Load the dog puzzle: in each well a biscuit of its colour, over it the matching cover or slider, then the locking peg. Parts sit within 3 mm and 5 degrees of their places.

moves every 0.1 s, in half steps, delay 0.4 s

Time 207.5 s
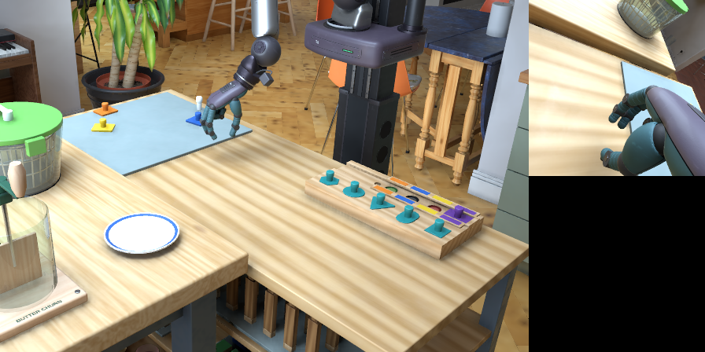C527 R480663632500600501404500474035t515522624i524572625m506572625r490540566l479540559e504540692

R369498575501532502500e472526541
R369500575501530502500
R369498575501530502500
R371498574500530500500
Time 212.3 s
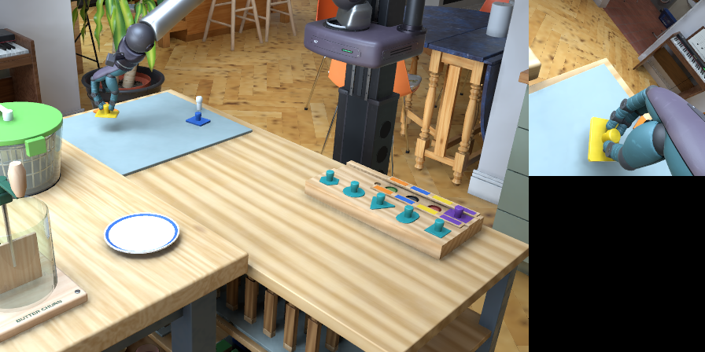C527 R399664676500600500407500537012t516532625i523559625m506559626r491540561l479540555e486566713

R642500441502448499500r499501499
R642500443504448499500m499492496r499501499l500501499e532450489
R642498443502448499500e527458493
R640498444502450499500e522468496
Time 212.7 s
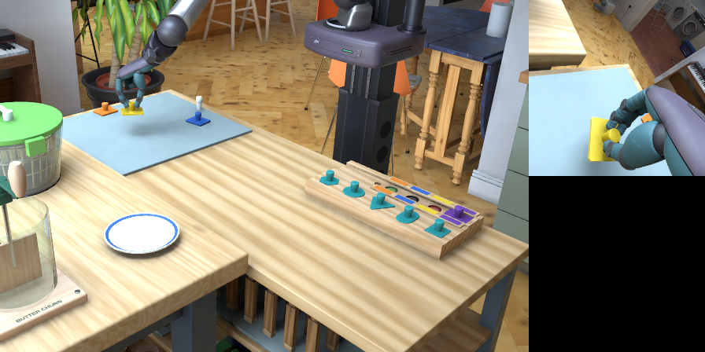C527 R420660667499600502401498511012t516532625i524559625m507559626r491541557l479541552e492549715

R638498444502450501500r500502499
R640500442502450501500
R640500442501448502500
R640500442501448502500
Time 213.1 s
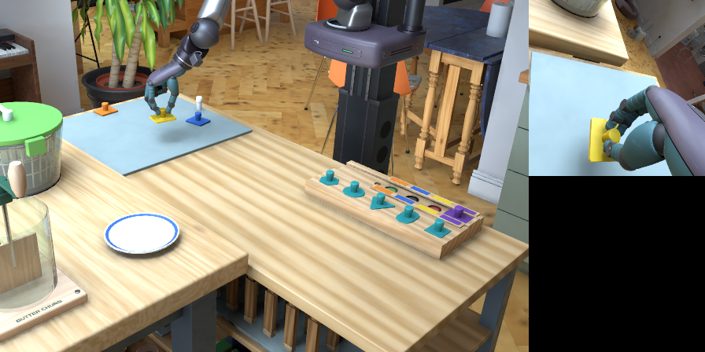C527 R443660658498600503402498482012t516532624i524559625m506559625r490542556l478542551e497540712

R640498444501450502500
R640498444501450502500
R640498444501450502500
R638500442501448502500
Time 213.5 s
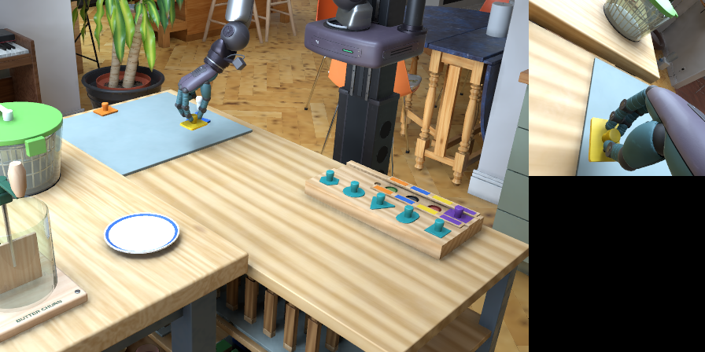C527 R465660648496600503411498455011t516532624i524559625m506559625r490543556l478542551e500536712

R638500442501448502500e507506457
R638500444501450502500
R640498444501450502500
R640498444501450502500
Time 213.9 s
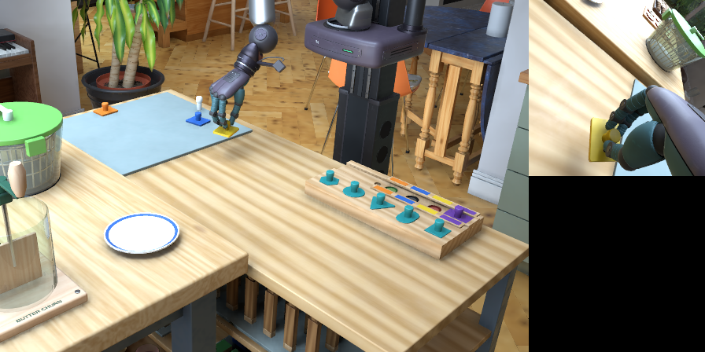C527 R488660639493600502427497432011t516532624i524559625m506559625r490543556l478542551e501536709

R638498444501448502500
R638500444501448502500e521512430
R638498444499450502500e528510426
R638498444499450502500e533512423
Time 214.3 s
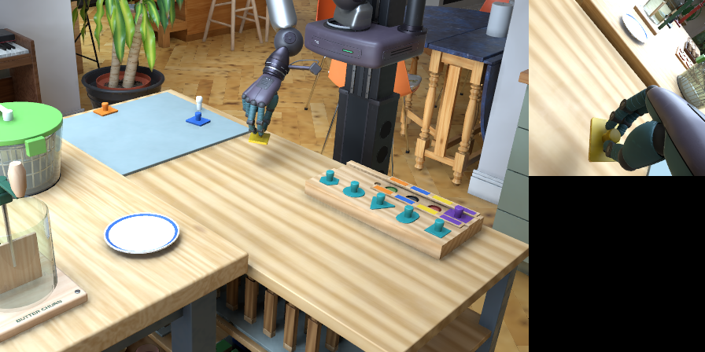C527 R510660629491600501450497414011t516532624i524559625m506559625r490543556l478542551e502537701

R639498446499450502500e536512424
R637498447499450502500e540514425
R637500447498450501500e546514425
R636500445498450501500
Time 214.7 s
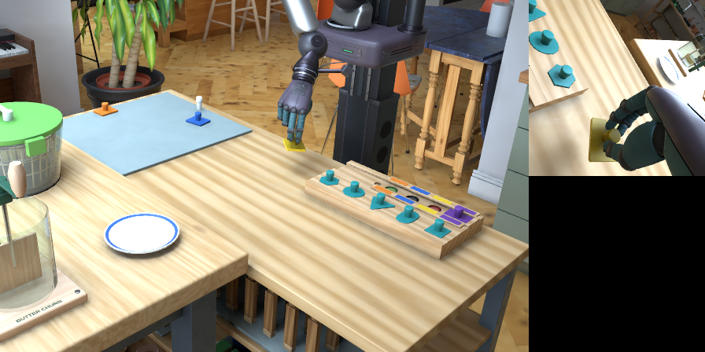C527 R532660619490599498476496403011t516532624i524559625m506559625r490543556l478542551e505539690

R631510448498450501500
R622522453499454502500
R596536464498464501500
R560544478498478501500
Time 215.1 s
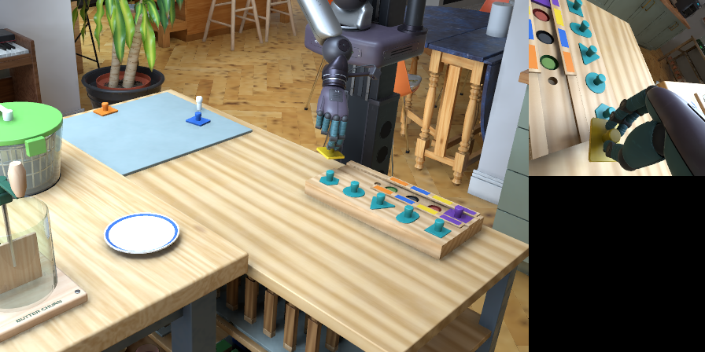C527 R555660610489599495504496400011t516532624i524559625m506559625r490543556l478542551e512541678

R528540490e502548468
R510526497498496501500e497530482
Re500514492
hold
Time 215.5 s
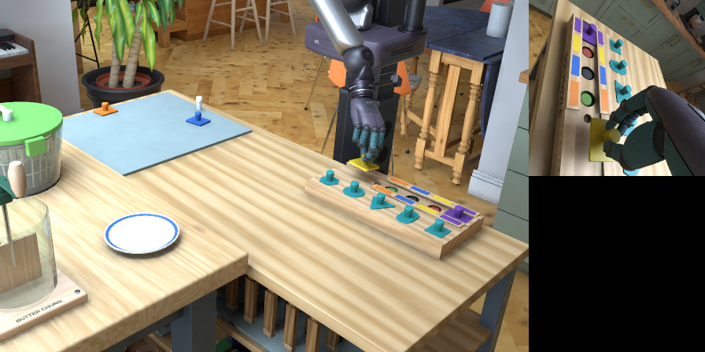C527 R574664602490599492529495404011t516532624i524559625m506559625r490543556l478542551e519546666

Rt499511497m500492496
hold
hold
hold
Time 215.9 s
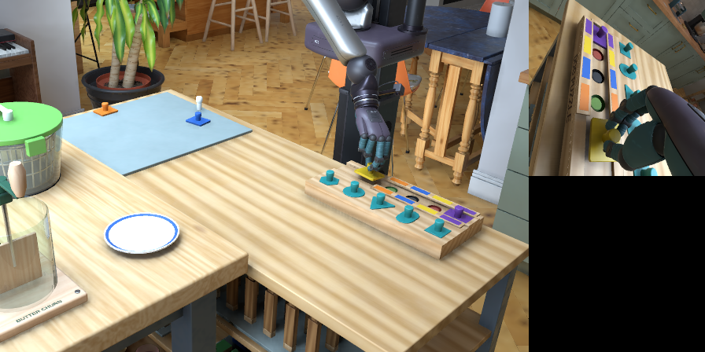C527 R576668601490599491532495405011t516532624i524559625m506559625r490543556l478542551e520552662

R499498504
R498498507
hold
hold
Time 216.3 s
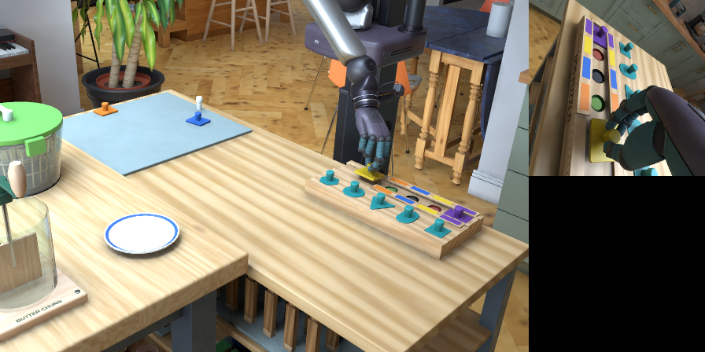C527 R576668601490599491532495405012t515532625i524558625m506559625r490543556l478542551e520552662

hold
hold
R497500505498500501500
R497502505498498499500
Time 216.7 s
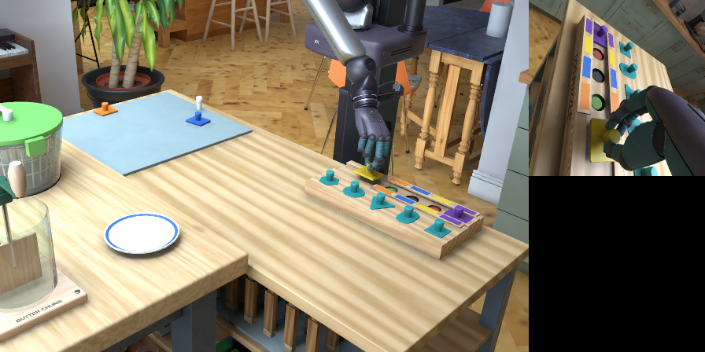C527 R576668601490599491532495405012t515532625i524558625m506559625r490543556l478542551e519552662

R495504505
R497508505
R502508508498500501500
R506506509t501512497
R506504507501500498500
R503504503505500495500
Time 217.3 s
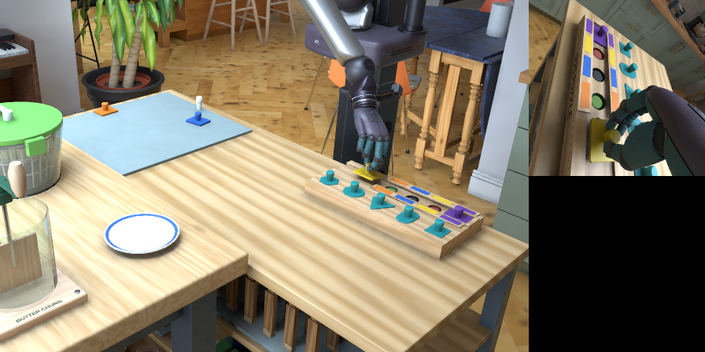C527 R575669602491599490532494405012t515532625i524558625m506559625r490543556l478542551e518553663

R498508501511500489500
R493508498515500486500
R496506493515500486500
R503502489511500489500
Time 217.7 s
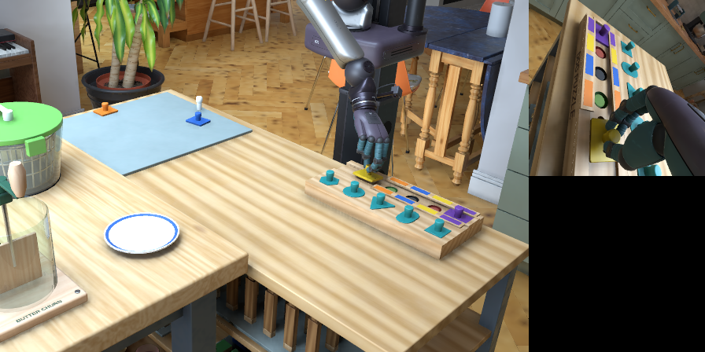C527 R575670602491599490532493406012t515532625i524558625m506559625r490543556l478542551e517555662

R512500482
R518498481
R513498486
R509498494
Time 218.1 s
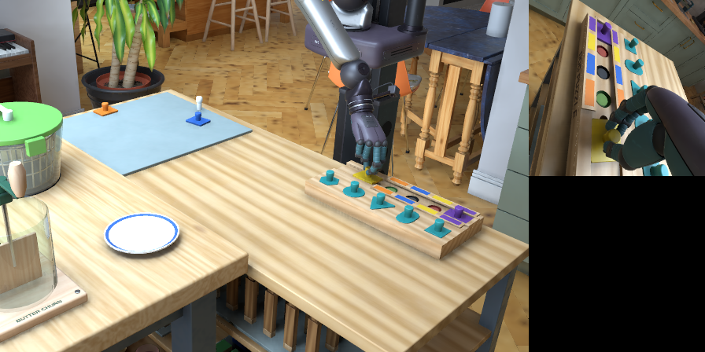C527 R575672602497600497532498405012t515532625i524558625m506559625r490543556l478542551e517554663

hold
hold
hold
R509498494e511496493
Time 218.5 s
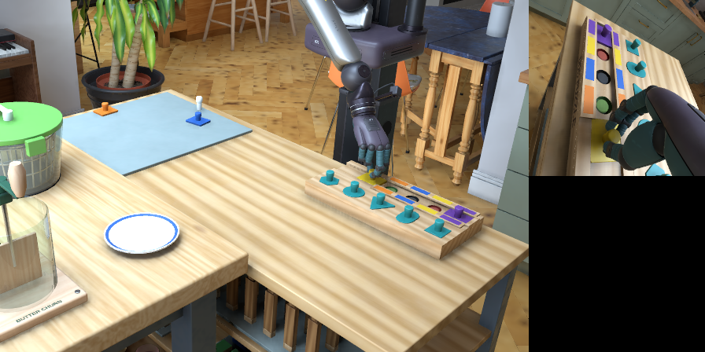C527 R577672599500600500532500405012t515531625i524558625m506558625r490543556l478542551e521553660

R517498485e523498484
R530498473e538498473
R540498462e549498468
R548498454e562498463
R554498446e572498460
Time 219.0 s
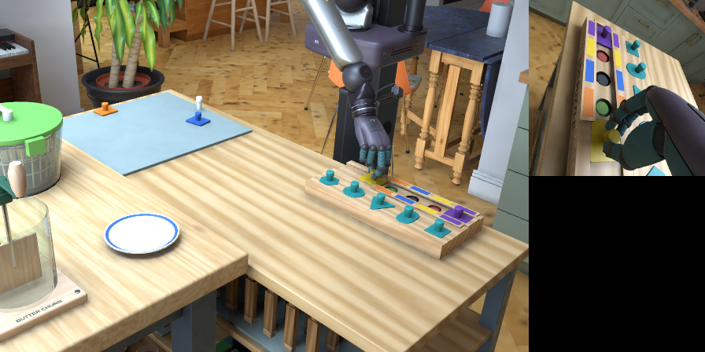C527 R578672598500600500532500405012t515531625i524558625m506558625r490543556l478542551e521553660

R557496443e580498460
R559498441e585498463
R559498441e590498465
R561498442e597498468
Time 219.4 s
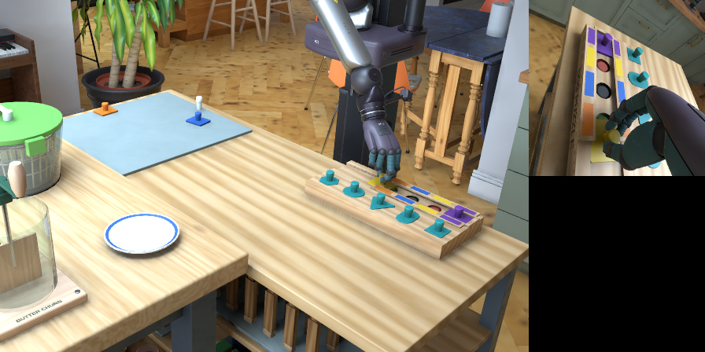C527 R583672593500600500532500405012t515531625i524558625m506558625r490543556l478542551e528553655

R559498443e604498470
R559498443e614498476
R554498448e620498482
R550500454e630498490
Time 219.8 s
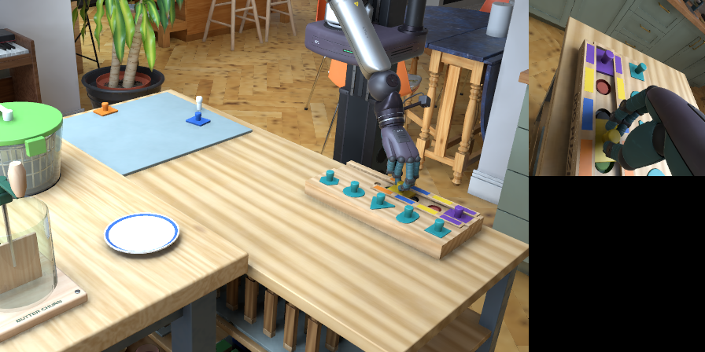C527 R593672583500600500532500405012t515531625i524558625m506558625r490543556l478542551e542552649

R538502465e638498496
R530498471e638498506
R518496483e602500508
Re557502505
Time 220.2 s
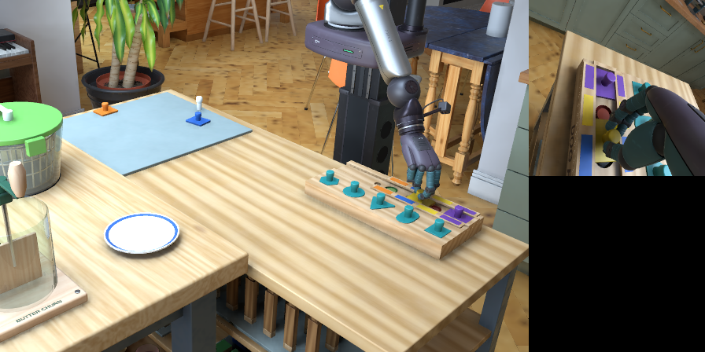C527 R602672573500600500532500405012t515531625i524558625m506558625r490543556l478542551e560551645

Re523504502
Re506502500
Re504504499
Re502502499
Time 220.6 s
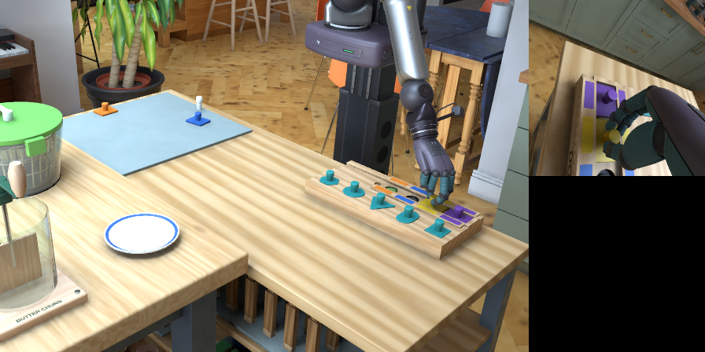C527 R608672568500600500532500405012t515531625i524558625m506558625r490543556l478542551e581550645

Re502502499
Re504502499
Re504502499
Re504502499
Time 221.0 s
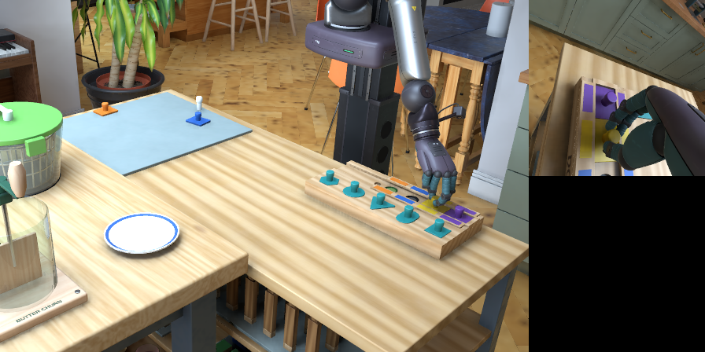C527 R608672567500600500532500405012t515531625i524558625m506558625r490543556l478542551e583550645

Re504504499
Re504504499
Re504502501
Re504502501
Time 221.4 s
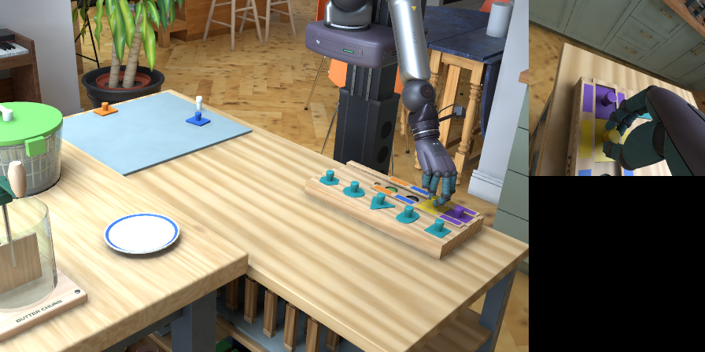C527 R608672567500600500532500405012t515531625i524558625m506558625r490543556l478542551e583550645

Re504502499
Re504502499
Re504502499
Re504502499
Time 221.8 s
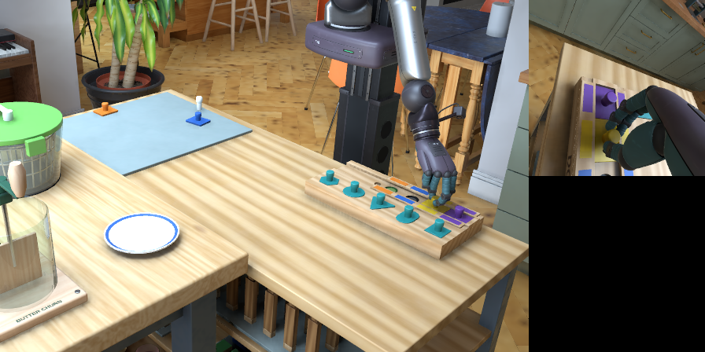C527 R608672567500600500532500405012t515531625i524558625m506558625r490543556l478542551e583550645

Re504502501
Re504502501
Re504502501
Re504502499
Re504502499
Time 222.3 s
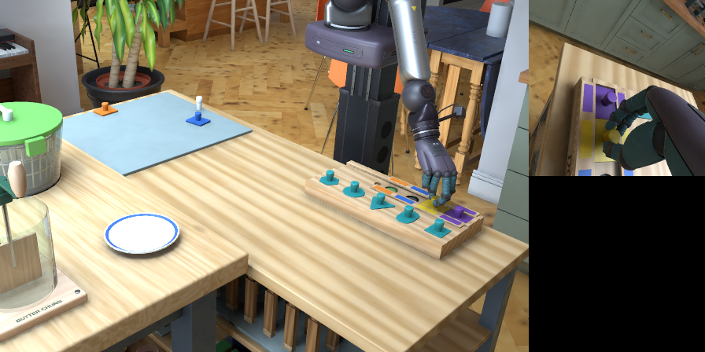C527 R608672567500600500532500405012t515531625i524558625m506558625r490543556l478542551e583550645

Re504502499
Re504502499
Re504502501
Rt502512497i499497499e504502501
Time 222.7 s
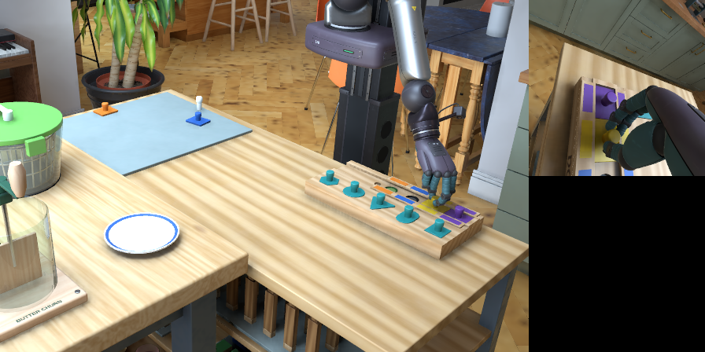C527 R608672567500600500532500405012t515531625i524558625m506558625r490543556l478542551e583550645

Re504502501
Rt501506498i500499499m500496498
Rt499500500i500499500m500499500
Rt499498500i500502500m500502500
Rt499496500i500504500m500504500
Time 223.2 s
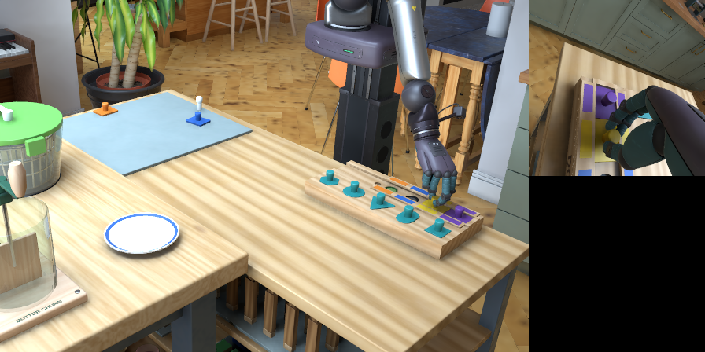C527 R608672567500600500532500405012t515531625i524558625m506558625r490543556l478542551e583550645

Rt500491500i501512500m500511500r500499502l500499501
Rt500490499i500512500m500512500r500498505l501498505
Rt500494499m500509500r500499504l500499503
Rr500498506l501498505
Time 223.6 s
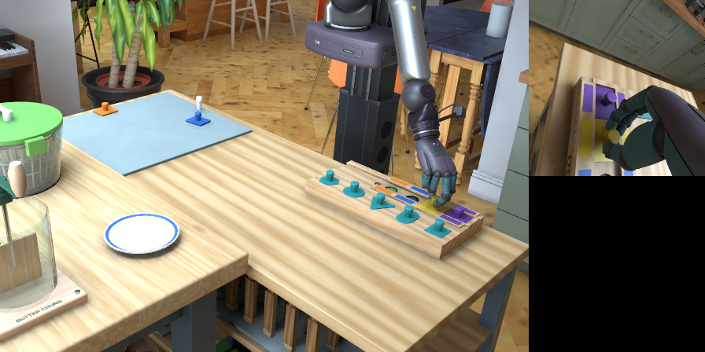C527 R608672567500600500532500405014t515530625i524559625m507559625r490543556l478542551e583550645

Rt500501500i499501500r500499505l500499504
hold
R500488506e520494505
R498466507r500500502l501500501e553478521
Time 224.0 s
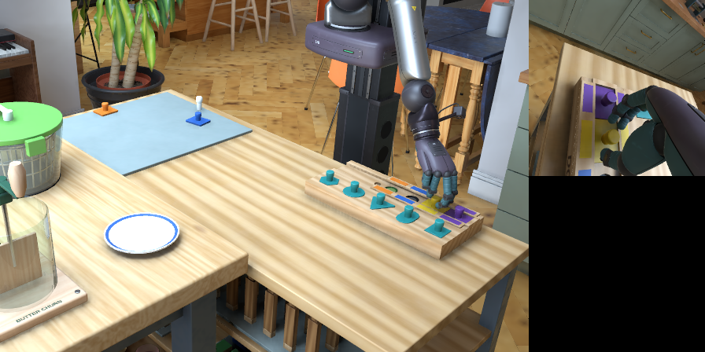C527 R608672567500600500532500405035t515521624i524571625m507571625r490542560l478540555e583550645

R488452516499504498500e538462527
R466452534500510500500e514450529
R444464552500516500500l500500501e515452531
R420480573500520500500
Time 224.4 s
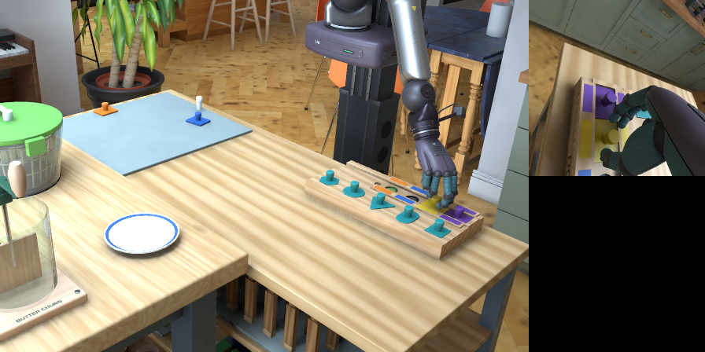C527 R608672567500600500532500405035t515521624i524572625m507572625r490541565l478539558e583550646

R407490587500524500500
R397494594498528501500
R391494594498530501500e552484532
R387496595500530500500e538488525
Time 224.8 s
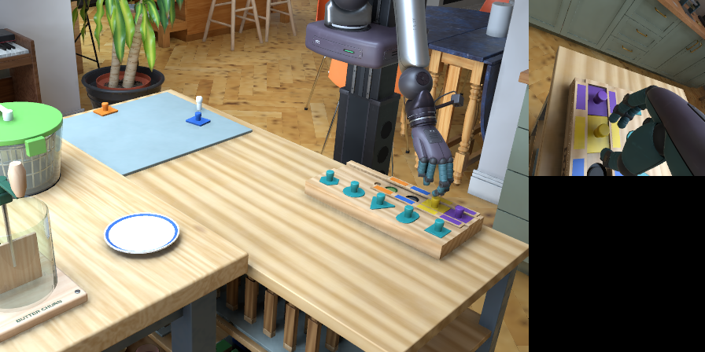C527 R604665571500600500528500404035t515522624i524572625m507572625r490541566l479539559e587543650

R389496594500530500500
R391498595500530500500
R392498597500530500500
R392500597501528502500e495498497
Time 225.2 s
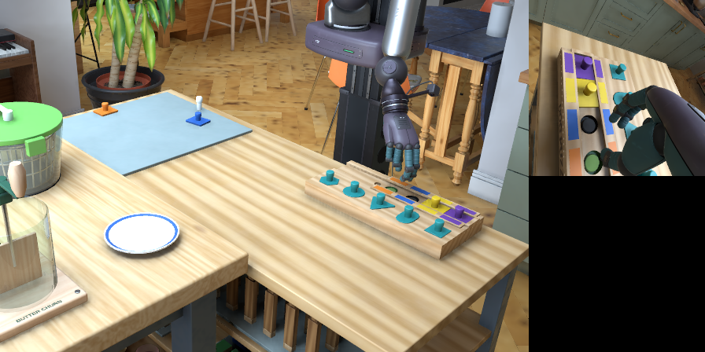C527 R588663585500600499514499401035t515522624i524572625m507572625r490541566l479539560e598538657

R392500597501528502500e490502492
R392500597501528502500e482506486
R392500597500530500500e473508483
R390498598500530500500e463508479
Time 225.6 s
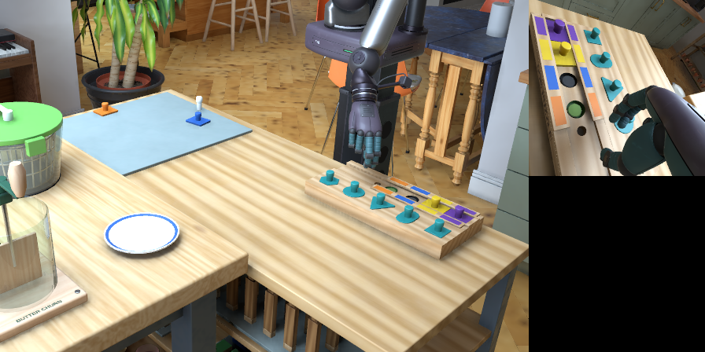C527 R570663600501600499497499400035t515522624i524572625m507572625r490541566l479539560e601537659

R390498598502530499500e454512475
R392498597502528499500e445514473
R392498597500528500500e438516471
R393500597500528500500e430520469
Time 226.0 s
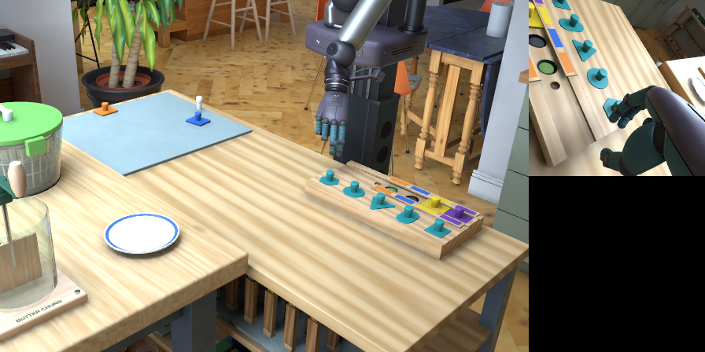C527 R553663615500600499481499402035t515522624i524572625m507572625r490541566l479539560e598537657

R393500597500530500500e421522469
R393500597500530500500e414522471
R392500599500530500500e404524476
R392498599500528500500e400524481
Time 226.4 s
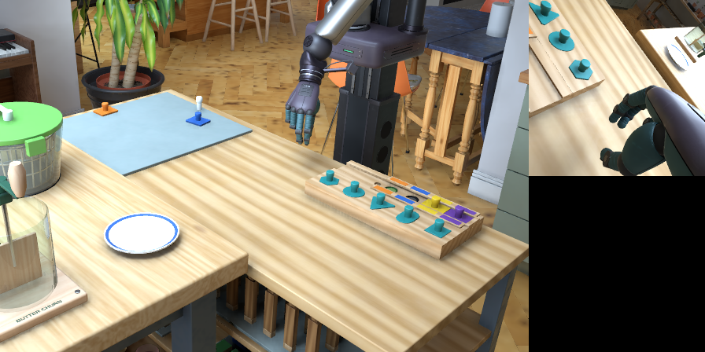C527 R535663631500600500465500406035t515522624i524572625m507572625r490541566l479539560e590539653

R392498599500528500500e395524487
R395498601500528500500e392526492
R395498601500530500500e390526500
R395500601500530500500e388526507
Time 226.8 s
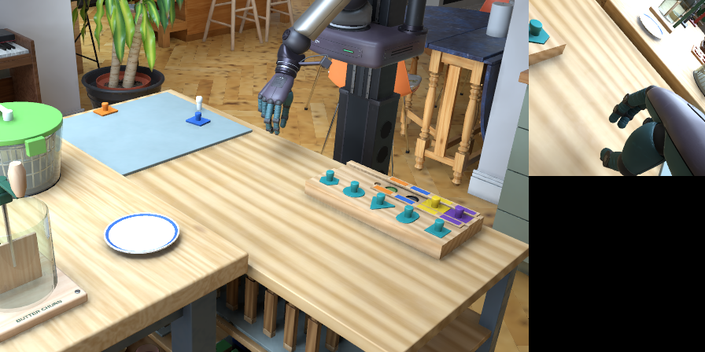C527 R517663646500600499450500413035t515522624i524572625m507572625r490541566l479539560e576543648

R395500601500530500500e388524515
R395500601500528500500e388524522
R395498601501528502500e394524528
R397500602501528502500e397524534
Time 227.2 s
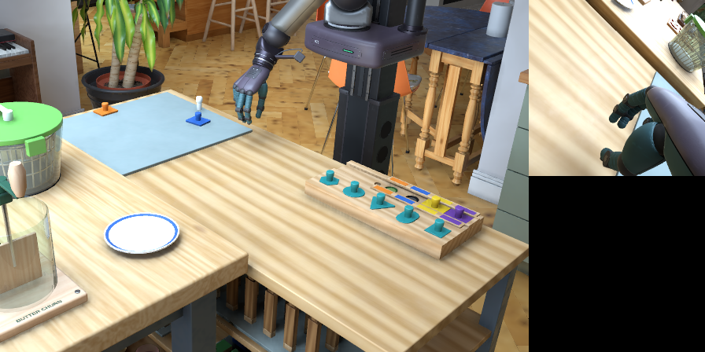C527 R500663662500600499437500422035t515522624i524572625m507572625r490541566l479539560e558547647

R397502602501530502500e401526539
R402510597500528500500e405530540
R412520588500526500500e415536537
R435532565500518500500e431544529
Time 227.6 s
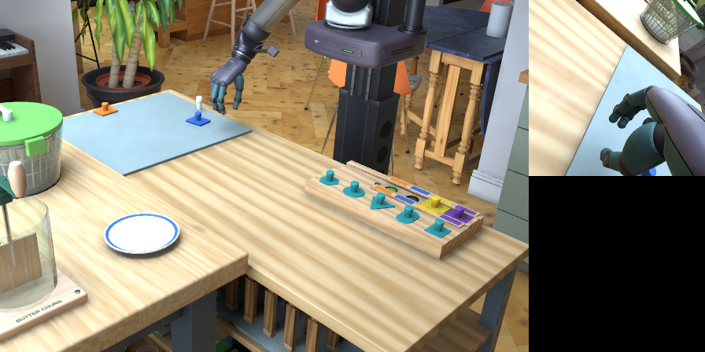C527 R482663678500600499425500434035t515522624i524572625m507572625r490541566l479539560e540551650

R459540542500512500500
R481532522
hold
hold
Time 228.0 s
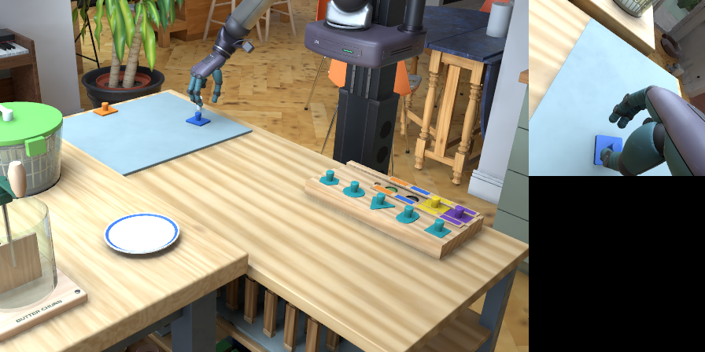C527 R466665693500600499416500446035t515522624i524572625m507572625r490541566l479539560e524556656

hold
hold
hold
hold
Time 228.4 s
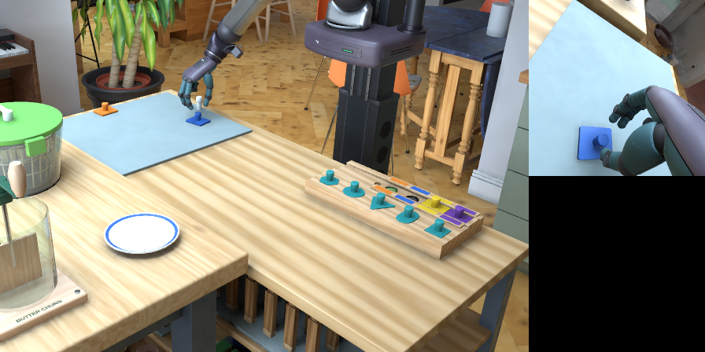C527 R461670699500600499413500451035t515522624i524572625m507572625r490541566l479539560e517562659

R502500499
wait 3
R502518501t500505500i500495500m500496500
R502534501501500502500
R502542501i500495500m500496500
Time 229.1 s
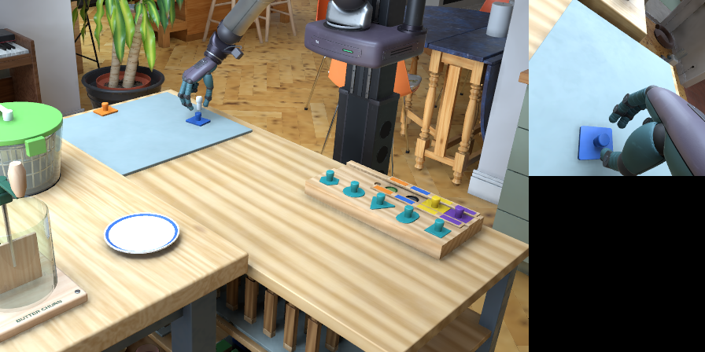C527 R461670698500600500413500451035t515522624i524572625m507572625r490541566l479539560e517562659

R502538501t500504500i500495500m500496500
R502524501t500504500i500495500m500496500
Rt500504500i500495500m500496500
Rt500504500i500495500m500496500
Rt500504500i500495500m500496500
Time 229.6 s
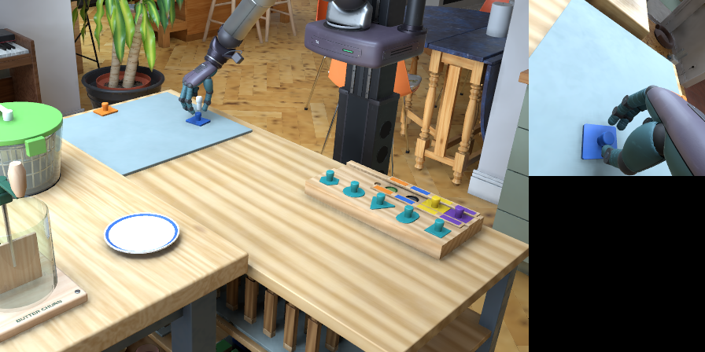C527 R461674698500600500413500451027t515526624i524567625m507568625r490541566l479539560e516565658

Rt499504500i500495500m500496500
Rt499499500i500499500m500495500
Rt500503499i500498499m500499500
Rt501508498i499497499m499499499r500500499l500500499
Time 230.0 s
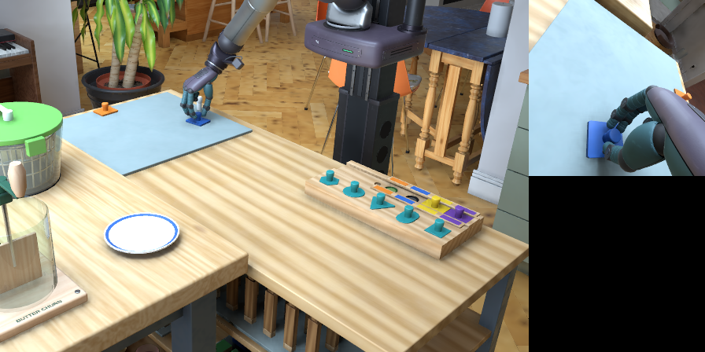C527 R461678698499600500413499451017t516530624i524562625m507564625r490541566l479539560e515568658

Rt501511497i499496498m499499498r500500497l501500497
Rt501509498i499496499m500497499
R501486502i499495499m500496499r500500497e509494494
R502464499t501508498r500500497l501500497
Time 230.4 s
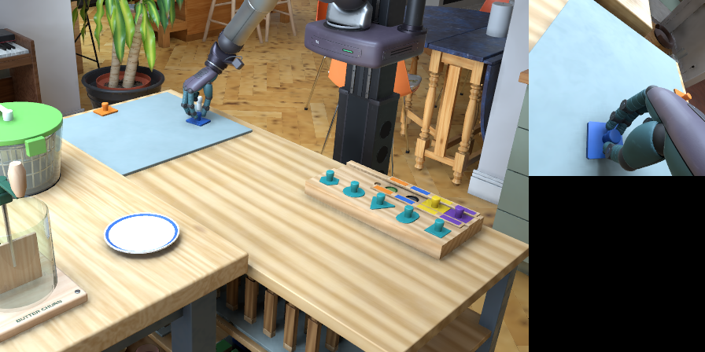C527 R461678698499600500413499451015t515530625i524559626m507560626r490541566l479539560e515568658

R510436491500502500500i499494498m500496498
R527412476r500500497
R550410455498504501500r500500497l500500498e584408480
R575428432e611416466
